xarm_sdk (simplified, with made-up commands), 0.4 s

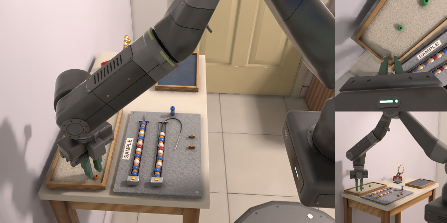R 653 97 30, 0 0 -100, -63 -78 0, 16. Base. Camera 443 575 637, 6 -75 -66, -100 -7 0
arm.set_servo_cartesian([653.3, 97.1, 30.1, -179.8, 0.0, -38.9])
arm.set_gripper_position(121)
base.move(0.0, 0.0, 0.0)

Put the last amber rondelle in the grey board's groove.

arm.set_servo_cartesian([653.0, 96.8, 14.9, -179.8, 0.0, -38.9])
